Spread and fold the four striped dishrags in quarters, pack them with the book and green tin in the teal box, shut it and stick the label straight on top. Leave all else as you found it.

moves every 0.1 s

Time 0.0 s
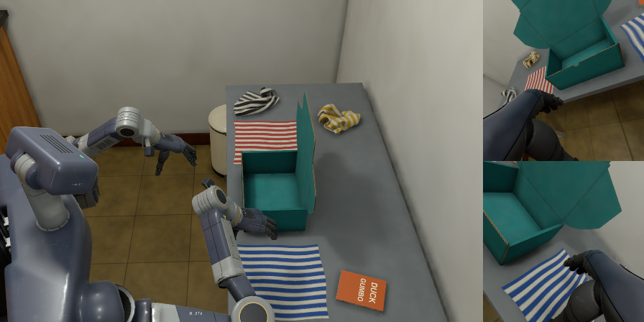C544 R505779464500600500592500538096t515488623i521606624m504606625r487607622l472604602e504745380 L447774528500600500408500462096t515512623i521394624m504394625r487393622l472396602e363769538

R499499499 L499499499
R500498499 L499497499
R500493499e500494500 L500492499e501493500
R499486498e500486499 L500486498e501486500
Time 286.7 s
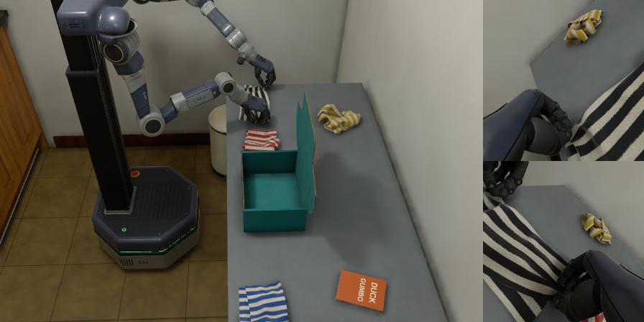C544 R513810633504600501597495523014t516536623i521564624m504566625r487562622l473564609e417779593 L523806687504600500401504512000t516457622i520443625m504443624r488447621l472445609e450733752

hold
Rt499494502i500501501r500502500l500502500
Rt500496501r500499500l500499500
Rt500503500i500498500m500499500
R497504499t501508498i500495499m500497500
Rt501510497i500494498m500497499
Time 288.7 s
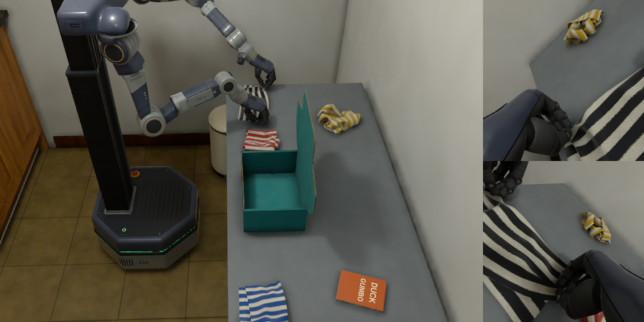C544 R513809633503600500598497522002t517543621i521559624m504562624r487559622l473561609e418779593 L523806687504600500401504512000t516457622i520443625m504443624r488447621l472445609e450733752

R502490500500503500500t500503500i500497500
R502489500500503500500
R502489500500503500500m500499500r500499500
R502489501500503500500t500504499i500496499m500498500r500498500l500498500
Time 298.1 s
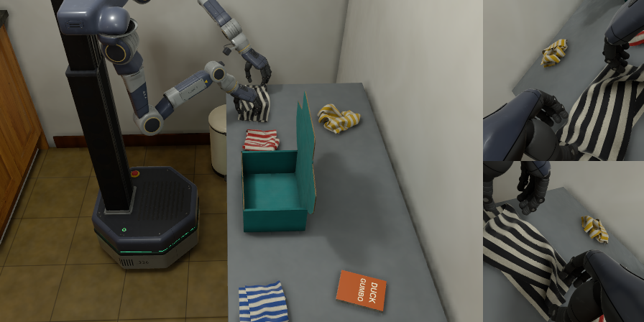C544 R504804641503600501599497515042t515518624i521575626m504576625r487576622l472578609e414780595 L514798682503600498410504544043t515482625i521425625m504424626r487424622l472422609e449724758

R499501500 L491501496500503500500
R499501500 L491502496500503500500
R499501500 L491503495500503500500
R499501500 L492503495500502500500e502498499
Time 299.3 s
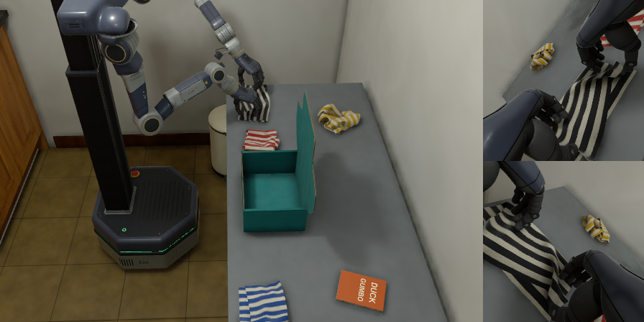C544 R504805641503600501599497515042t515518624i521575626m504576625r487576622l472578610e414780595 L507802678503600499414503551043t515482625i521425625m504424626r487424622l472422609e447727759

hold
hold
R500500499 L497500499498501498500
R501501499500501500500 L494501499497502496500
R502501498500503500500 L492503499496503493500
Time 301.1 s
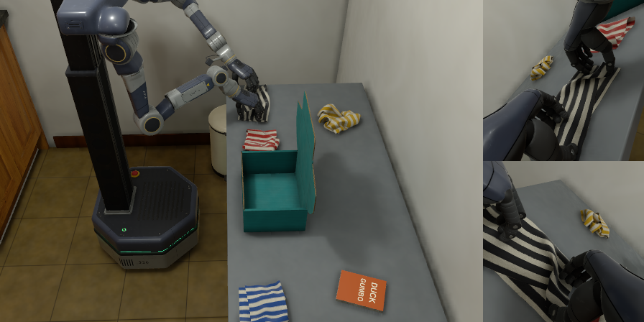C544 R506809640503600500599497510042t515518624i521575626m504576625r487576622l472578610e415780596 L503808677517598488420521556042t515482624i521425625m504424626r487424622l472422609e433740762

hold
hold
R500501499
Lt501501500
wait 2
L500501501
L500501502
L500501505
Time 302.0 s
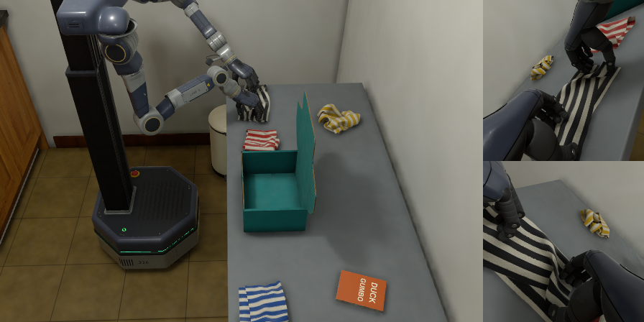C544 R506809640503600500599497510043t515518624i521575626m504576625r487576622l472578609e415780596 L503808678517598487420521556042t516481624i521425625m504424626r487424622l472422609e434740762

Rt499499500 L500501507
L501501508t499502500
L501501509
Rt499500500 L501501509
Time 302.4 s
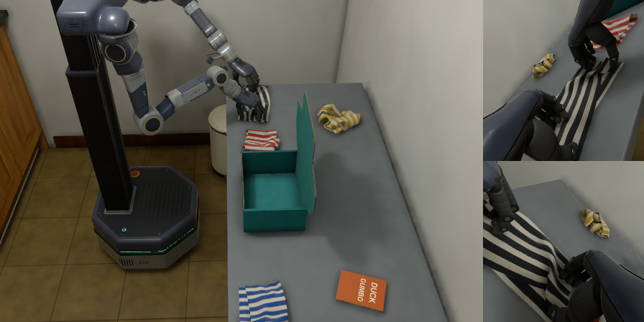C544 R506809640503600500599497510043t515518624i521575626m504576625r487576622l472578610e415780596 L503808681517598487420521556041t516481624i521425625m504424626r487424622l472422609e433738764

L501501508t498503500
L501501509
L501501509
L501501508t498503501
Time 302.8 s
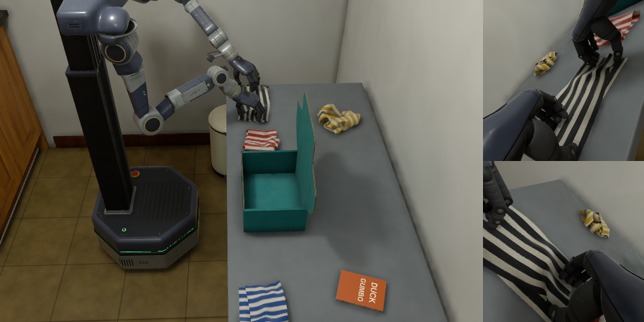C544 R506809640503600500599497510043t515518624i521575626m504576625r487576622l472578610e415780596 L504808684517598487420521556042t515481624i521425625m504424626r487424622l472422609e433735765

L500501508
L500501507t498504501
L500501505
hold
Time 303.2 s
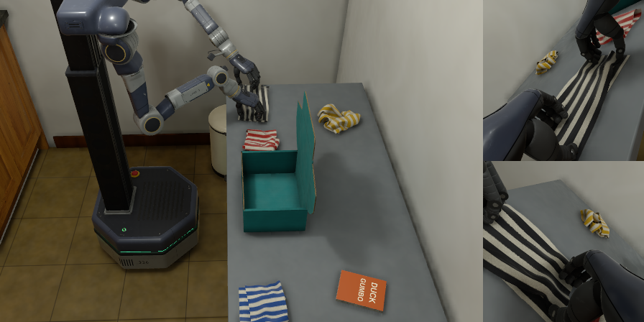C544 R506809640503600500599497510043t515518624i521575626m504576625r487576622l472578610e415780596 L504808687517598487420521556042t515482625i521425625m504424626r487424622l472422609e432733766

Lt499504500
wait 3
Le491513498
Rm499500500 Le484522497
Le483524496
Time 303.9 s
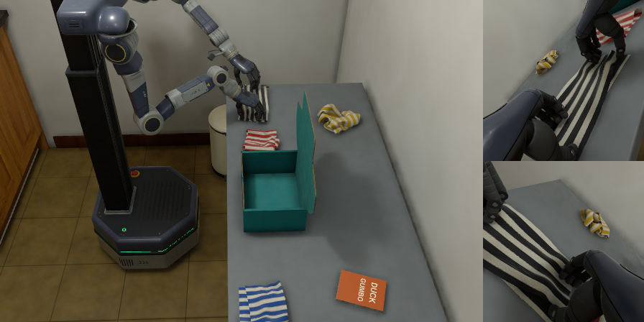C544 R506809640503600500599497510043t515518624i521575626m504576625r487576622l472578610e415780596 L504808687517598487420521556043t515482624i521425625m504424626r487424622l472422609e429738766

Le483525494
Rt499500501 Le481526491
Le480528488
Rm500500499 L499502500t500503500e480529485
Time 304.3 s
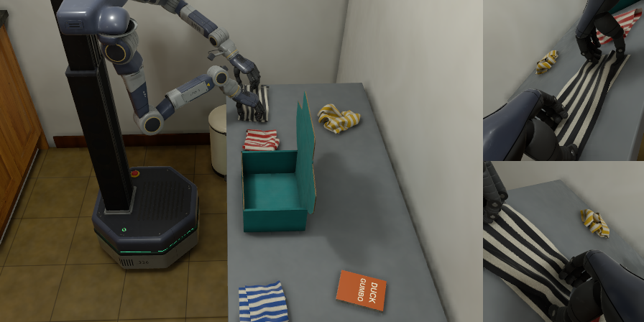C544 R507809640503600500599497510043t515518625i521575626m503576625r487576622l472578610e415780596 L504808687517598487420521556043t514482624i521425625m504424626r487424622l472422609e421749763

Rm501500500 Le480530482
R499500499t499500500 Le481528480
R499497499500499499500 L499499500
R499493500500498499500t499500499 L499495500e495506495
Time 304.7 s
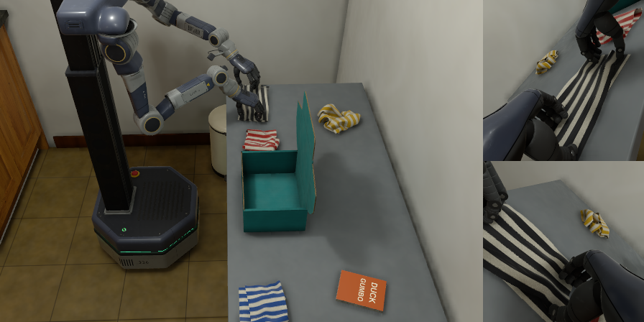C544 R506809640503600500599497511042t515518625i521575626m504576625r487576622l472578610e415780596 L504808687517598488420521556044t514483624i521425625m504424626r487424622l472422609e414759756

R499488500500496499500 L499490501e498502499
R499484500500495500500t501500500 L498486501501499499500t501499500e500499502
R499485501500493500500 L498485502t501498500e501496503
R499488501500491500500 L499485503e501495504
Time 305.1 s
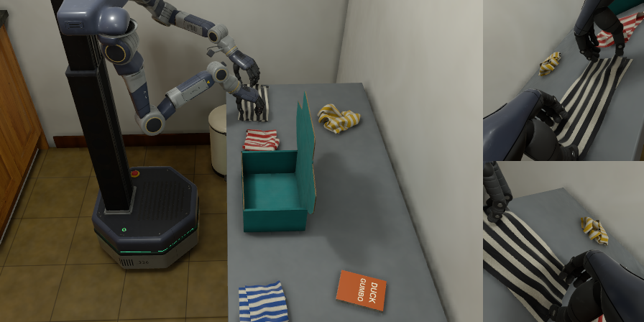C544 R506803640504600500598496518042t515518625i521575626m504576625r487576622l472578609e416779595 L504803688517598489419521555045t515484624i521425625m504424626r487424622l472422609e413759757

R500491502500489500500 L498486505t500498500
R501492504500487499500 L497487506
R500492506501486499500 L497487508501499501500
R500493507501485500500e511497494 L497488510501498501500
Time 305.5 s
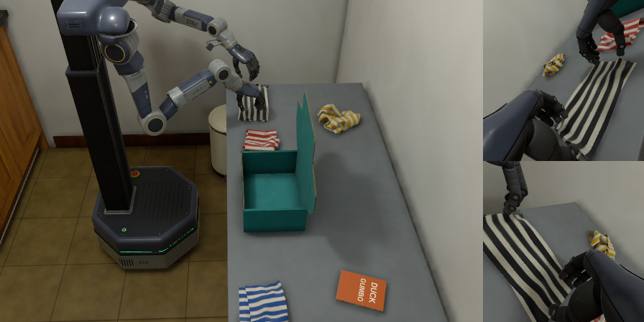C544 R507800642504600501593496537042t515518625i521575626m504576625r487576622l472578609e418779594 L503797691517598490419520555043t515482624i521425625m504424626r487424622l472422609e412756759

R501494508500485500500 L497489510
R501495509500485500500 L497490511500499501500
R501496511500484500500 L497490512
R501497511500484500500 L497490511501499501500
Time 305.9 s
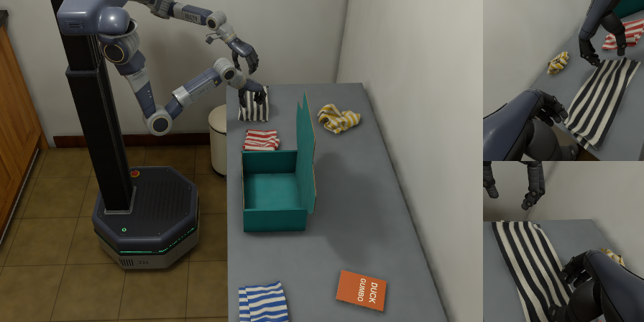C544 R508798647503600502581496558042t515518625i521575626m504576625r487576622l472578609e424777592 L502793696516598490418519554043t515482624i521425625m504424626r487424622l472422609e410753762

R501497510500485500500 L497491511501498501500
R501497510500485500500 L498491512
R500499510500484500500 L498491512500499500500
R500500510501485500500 L498491510500499501500
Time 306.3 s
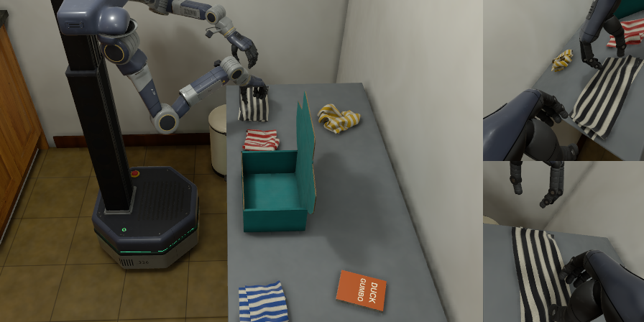C544 R508797651503600502565496576042t515518625i521575626m504576625r487576622l472578609e431775591 L502789702516598491416518552043t515482624i521425625m504424626r487424622l472422609e409751765

R500500509501485500500 L498491510501499501500
R501500509500485500500 L499491510501499500500
R501501509500485500500 L499491510500499501500
R500501509500485500500 L499492511500499501500
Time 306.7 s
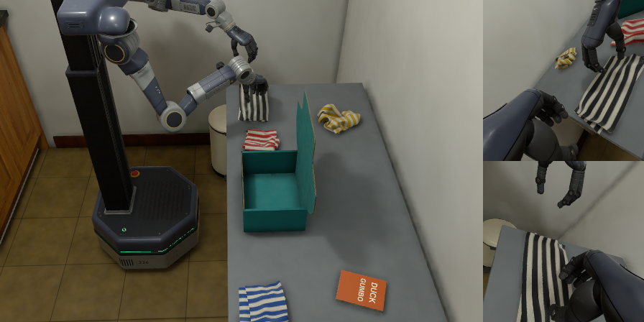C544 R509797656502600503546496589042t515518625i521575626m504576625r487576622l472578609e437771590 L501785706514599492415516551043t515482624i521425625m504424626r487424622l472422609e408748767

R500502509500485500500 L499492511
R500502510500486500500 L499491510501498500500
R500503510501486500500 L499492510501498501500
R500504509501485500500 L498493510e500491505
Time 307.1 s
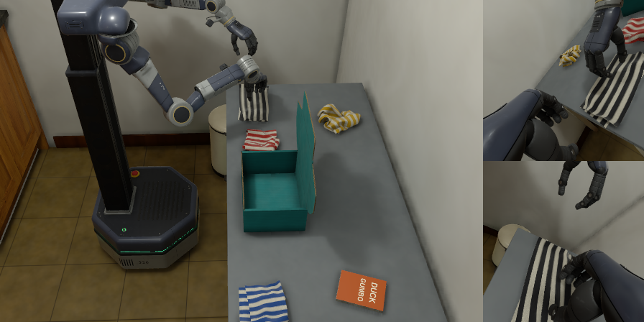C544 R509799661501600503524496597042t515518625i521575626m504576625r487576622l472578609e444768592 L501782712514599493414515549043t515482624i521425625m504424626r487424622l472422609e406745768

R501504508500486500500 L499493509
R500504508500488499500 L499493508501499500500
R500504506500490499500 L499495507
R500503505500492500500 L499496505500499501500
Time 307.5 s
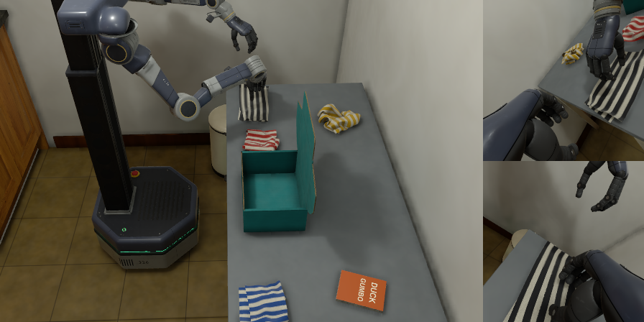C544 R510801664501600503505497600042t515518625i521575626m504576625r487576622l472578609e449764594 L501779716513599494414515548043t515482624i521425625m504424626r487424622l472422609e405743770

R500502504500494500500 L499497504
R499502502500496500500 L499497502
R499500500501498500500 L499498501
hold
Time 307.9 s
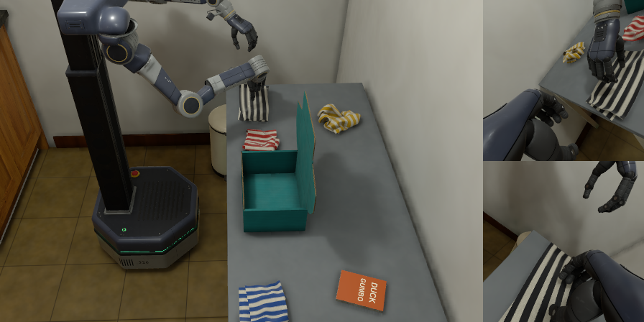C544 R510802666500600504498496600042t515518625i521575626m504576625r487576622l472578609e451762595 L501778717512599493413514547043t515482624i521425625m504424626r487424622l472422609e405742771

R499500499500500500500
hold
hold
R500501499500501500500
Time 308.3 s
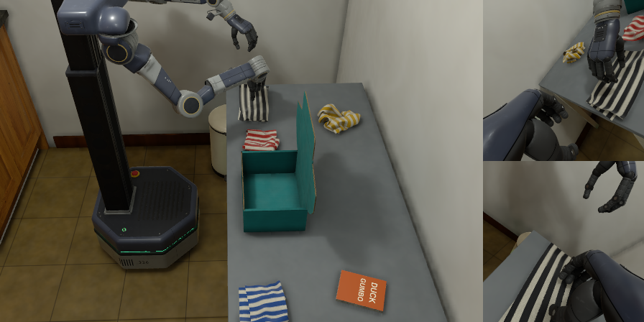C544 R510802666500600504498496600042t515518625i521575626m504576625r487576622l472578609e451762596 L501778717512599493413514547043t515482624i521425625m504424626r487424622l472422609e405742771

R501503499500502500500
R501505499500502500500
R500506498500503500500
R500507498
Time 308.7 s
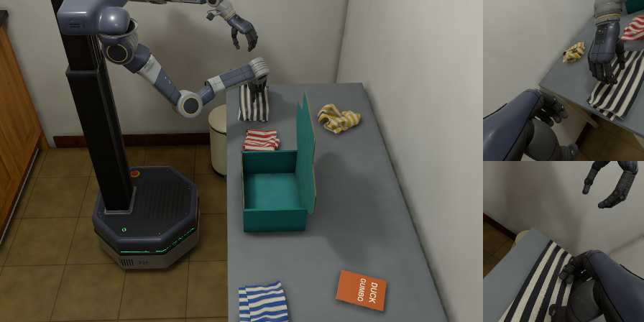C544 R511804666500600503502497600042t515518625i521575626m504576625r487576622l472578609e450763596 L501778717512599493413514547043t515482624i521425625m504424626r487424622l472422609e405742771

R500507499500501500500
R499508500
R499508499
R499506499
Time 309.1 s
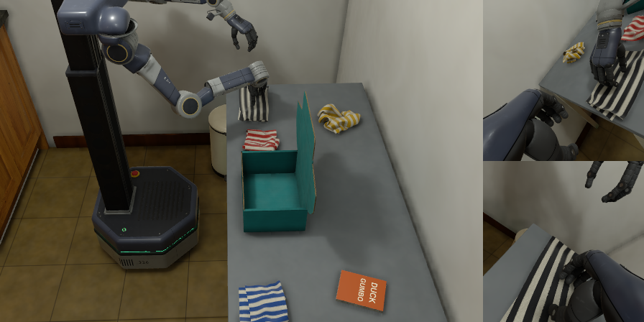C544 R511808666500600503503497600042t515518625i521575626m504576625r487576622l472578609e450763596 L501778717512599493413514547043t515482624i521425625m504424626r487424622l472422609e405742771

R499504499
R499502499
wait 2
R499500499t500499499
R499501499
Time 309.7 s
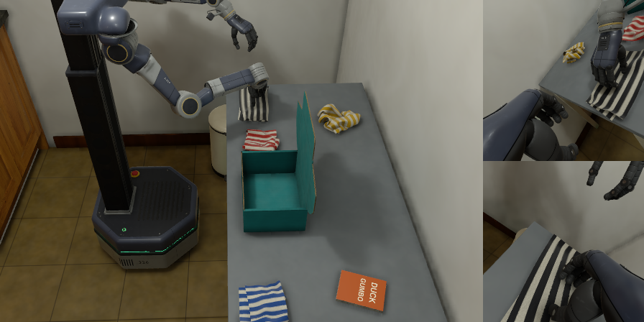C544 R511809666500600503503497600042t515518625i521575626m504576625r487576622l472578609e450764596 L501778717512599493413514547043t515482624i521425625m504424626r487424622l472422609e405742771

R499502499
R499503499
R499503499t500501500i500499500r500495500l500494500
Rt500505500i500496500m500498500r500494500
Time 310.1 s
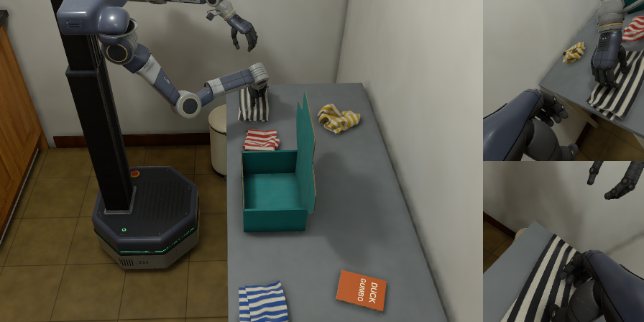C544 R511810666500600503503497600043t515518624i521575626m504576625r487575622l472577610e450764596 L501778717512599493413514547043t515482624i521425625m504424626r487424622l472422609e405742771

Rt500500501i500499500m500499500r500496500l500497500
Rt500506500i500497500m500498500r500497500l500498500
Rt500501500i500499500m500498500r500502500l500502500 L499499499
Rt500504500i500497500r500497500l501497500
Rt500502500m500498500r500499500l501499500
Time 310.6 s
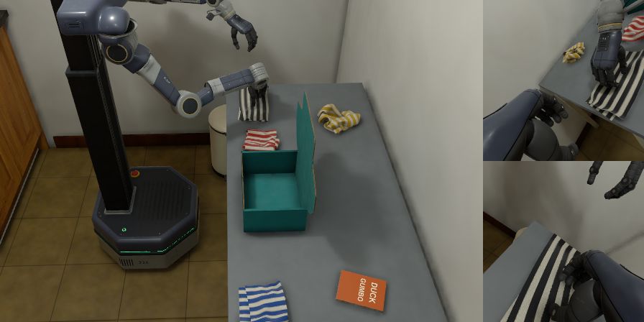C544 R511810666500600503503497600038t516519624i521572626m504573625r487571622l472573610e450763596 L501778717512599493413514548043t515482624i521425625m504424626r487424622l472422609e405742771

Rt500503500m500499500r500496500l500495500
Rt500509499i500496499m500498499r500497500
Rt500514497i500493498m500497499
Rt501515497i500493498m500496499r500498500l500498500
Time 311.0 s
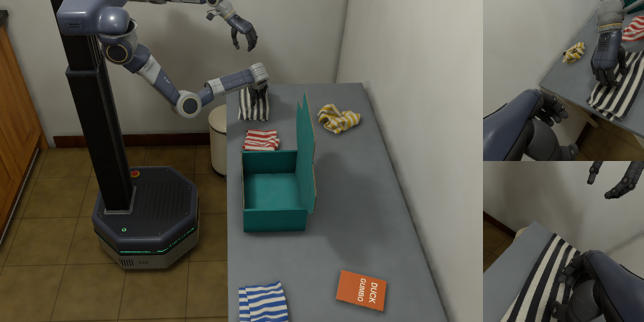C544 R511810666500600503503497600028t515526623i521567625m504570625r487567622l472568610e450763596 L501778717512599493413514547043t515482624i521425625m504424626r487424622l472422609e405742771

Rt500498501i500500501m500499501r500501500l500501500
Rt500495502i500503501m500501501r500498500l500498500
R498502499t500500501i500500501m500499500
R498504499t500508498i500495499m500497499r500497500l500497500
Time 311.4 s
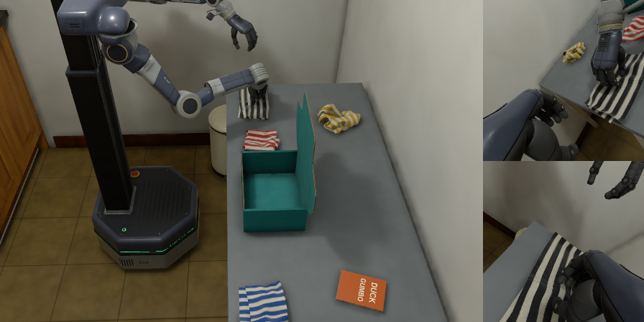C544 R511810666500600503503497600022t515530623i521566625m504569625r487565622l472567610e450764597 L501778717512599493413514547043t515482624i521425625m504424626r487424622l472422609e405742771

Rt501510498i500494499m500496499r500498500
R499503499i500495499r500498500l501498500
Rt501506499i500495499m500497500r500498500l501498500
R499503498t500504499i500495499m500497500r500498500l500497500
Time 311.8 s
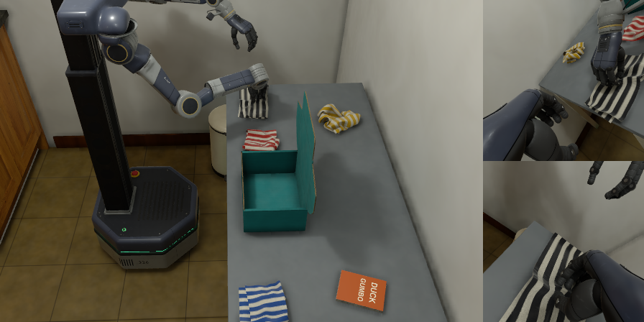C544 R511810666500600504502496600010t516538622i521561624m504565624r487562622l473564610e450764597 L501778717512599493413514547043t515482624i521425625m504424626r487424622l472422609e405742771

Rt500504499i500495499r500497500
Rt500505499m500498500l500498500
Ri500495499m500498500
R499504498m500498500r500498500l500498500
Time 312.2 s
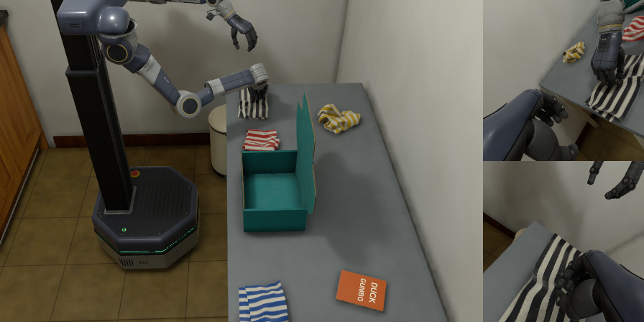C544 R511810666500600504502496600004t516541621i521558624m504562624r487559622l472561610e449764597 L501778717512599493413514547043t515482624i521425625m504424626r487424622l472422609e405742771

Rt501504499i500496499m500498500
Ri500496499m500498500r500498500l500498500
hold
Ri499495499m500498500
Rt500504499r500499500l500499500
Rt500505499
R499504497i500495499m500498500r500499500l500499500
Rr500499500l500499500
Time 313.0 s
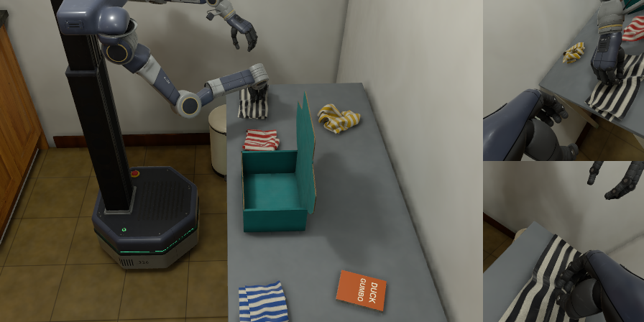C544 R511810666500600504502496600003t516541622i521558624m504560624r487556622l472558610e450764597 L501778717512599493413514547043t515482624i521425625m504424626r487424622l472422609e405742771

Rt501506498i500494499m500498500r500498500l500499500
Rm500497499l500498500
Ri500494498
Rt501507498i500494498r500499500
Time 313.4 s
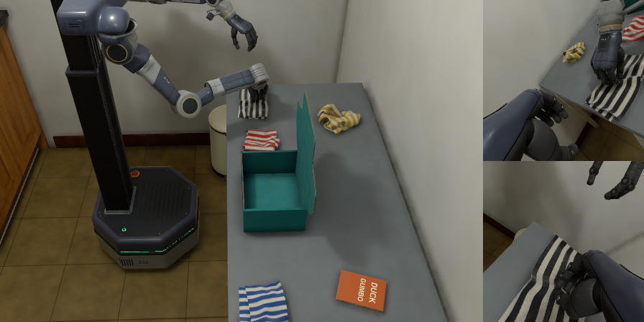C544 R511810666500600504502496600001t516541622i521557625m504558624r487555622l472556610e450764597 L501778717512599493413514547043t515482624i521425625m504424626r487424622l472422609e405742771

hold
hold
Ri499493498r500499500
R499499499500500500500m500498500l500499500
R499499498
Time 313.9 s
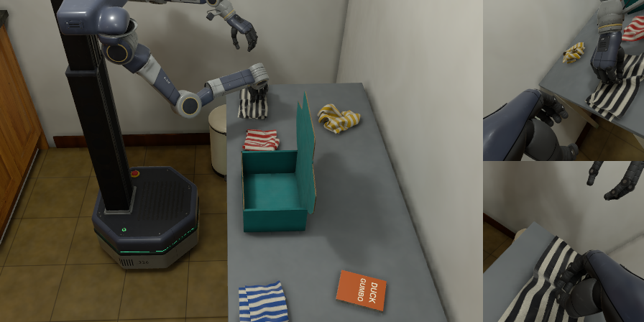C544 R511810666500600504502496600000t516542622i521556625m504557624r487554622l472556610e450764597 L501778717512599493413514547043t515482624i521425625m504424626r487424622l472422609e405742771

R499498497499501500500t501507497
R498492498r500499500
R498486499
R499482499
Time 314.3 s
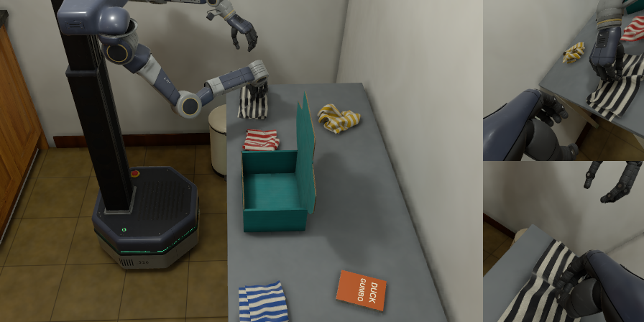C544 R511806666500600503503497600000t516542622i520556625m504556624r487553622l472555610e450763596 L501778717512599493413514547043t515482624i521425625m504424626r487424622l472422609e405742771

R500480499t501507498
R499479499
R499479499l500499500
R500479499t501507497i500493498m500499500
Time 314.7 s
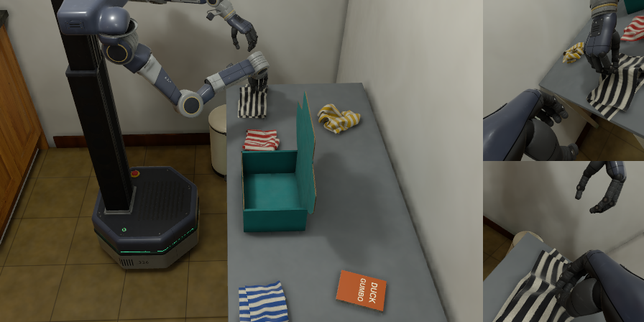C544 R511797666500600503503497600000t516543622i520556625m504556624r487553622l472555610e451762595 L501778717512599493413514547043t515482624i521425625m504424626r487424622l472422609e405742771

R500480499499501500500
R501480498500502500500t501508497
R501480497500502500500r500499500
R502480497500503500500
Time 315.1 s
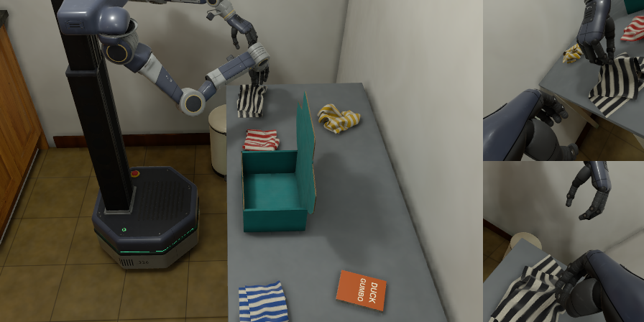C544 R512788665500600502506498600000t516542622i521556625m504555624r487552622l472554610e453760595 L501778717512599493413514547043t515482624i521425625m504424626r487424622l472422609e405742771

R502480497500503500500i500493498m500499500
R503480497500504500500l500499500
R504481496500504500500i499492497
R503482496500504500500
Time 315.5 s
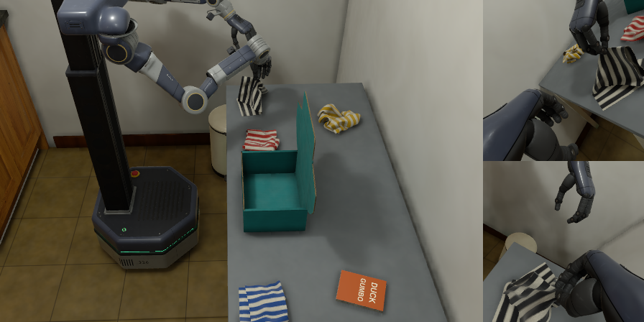C544 R514780664501600502512498599000t515543622i521556625m504555624r487552622l472553610e456758595 L501778717512599493413514547043t515482624i521425625m504424626r487424622l472422609e405742771

R503484497500503500500
R502489497500502500500
R501493498500502500500
R500496498
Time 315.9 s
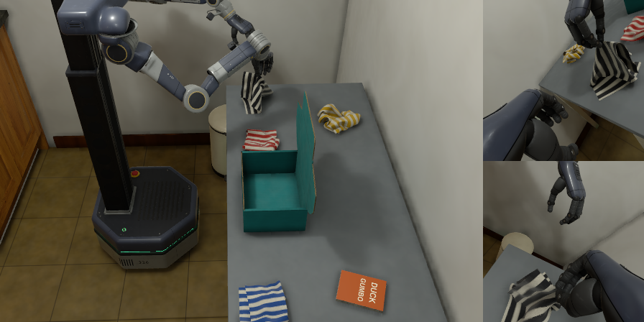C544 R515775663500600502516498599000t515543622i521556625m504555624r487552622l472553610e457756595 L501778717512599493413514547043t515482624i521425625m504424626r487424622l472422609e405742771

hold
hold
hold
hold
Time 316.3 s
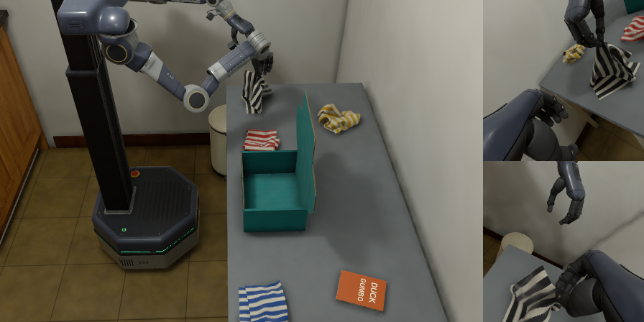C544 R515775663500600502516498599000t515543622i521556625m504555624r487552622l472553610e457756595 L501778717512599493413514547043t515482624i521425625m504424626r487424622l472422609e405742771

hold
hold
R502500500
R505500500501499500500
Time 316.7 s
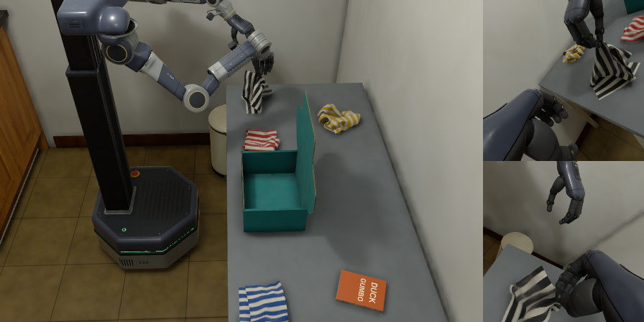C544 R516775663500600502515498599000t515543622i521556625m504555624r487552622l472553610e458756595 L501778717512599493413514547043t515482624i521425625m504424626r487424622l472422609e405742771

R509500500501498500500
R511501500501497500500
R514503500501496500500
R516504500500496500500
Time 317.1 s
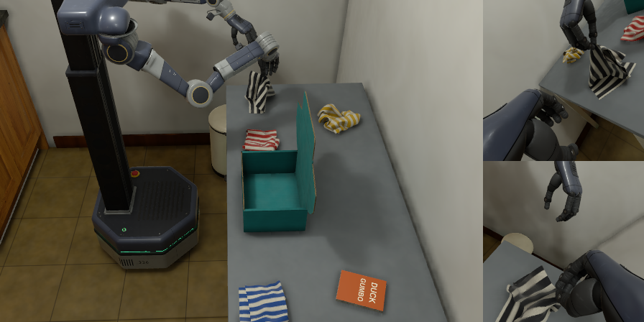C544 R522777664500600503510497599000t515543622i521556625m504555624r487552622l472553610e461752597 L501778717512599493413514547043t515482624i521425625m504424626r487424622l472422609e405742771

R517505501500497499500
R517506501501497499500
R516507501
R515507500500499500500
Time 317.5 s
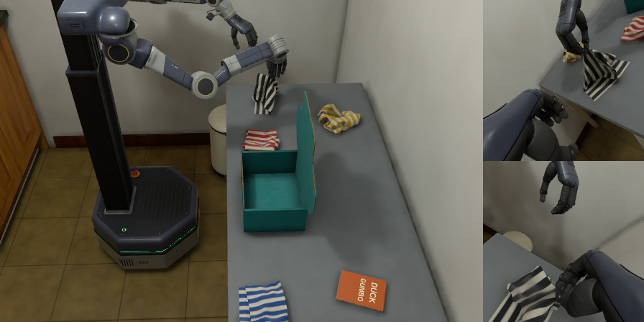C544 R530780665500600504506496600000t515543622i521556625m504555624r487552622l472553610e465746600 L501778717512599493413514547043t515482624i521425625m504424626r487424622l472422609e405742771

R514509501500498500500
R514511501500498499500
R513513501
R513514500500499499500
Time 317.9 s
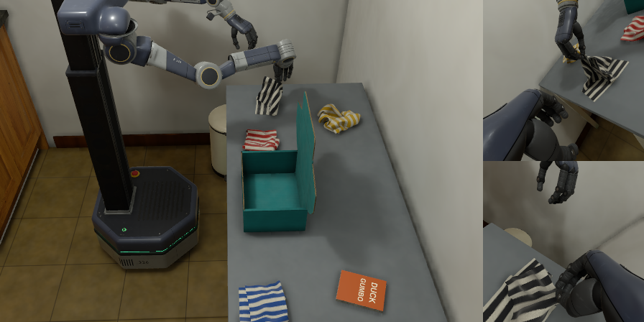C544 R536785665500600504504496600000t515543622i521556625m504554624r487552622l472553610e468740606 L501778717512599493413514547043t515482624i521425625m504424626r487424622l472422609e405742771

R513514501
R510514501
R505510500
hold
